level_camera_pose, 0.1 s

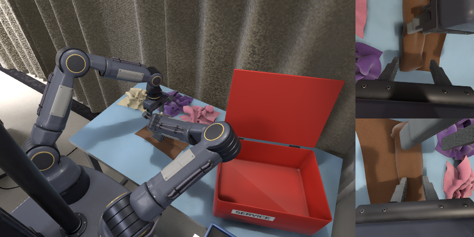R -55 827 717, 9 83 55, 54 -51 67, 32. L -103 780 765, 0 100 -9, -62 -7 -78, 64. Base. Camera 868, 0 72 70, 100 0 0
R486707429509583555554449567032 L474695441500600491438493422064 B500500500

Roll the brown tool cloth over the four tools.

R485704427511583555553448567023 L475695441504600492438496422066
